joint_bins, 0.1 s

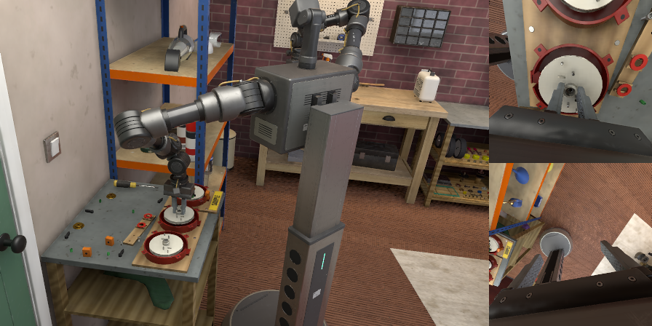R joints -29 137 39 127 -64 31 162, 411 -343 452, 0 0 -100, 0 -100 0, 110. L joints 59 70 -109 127 -55 -35 -94, 253 404 67, 0 0 -100, 78 63 0, 24. Torso joints 919. Base. Camera -910 1109 949, 67 -60 -44, -63 -77 7

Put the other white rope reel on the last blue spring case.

128 128 128 128 128 128 128 255 127 127 128 127 130 128 127 34 128 128 128 128
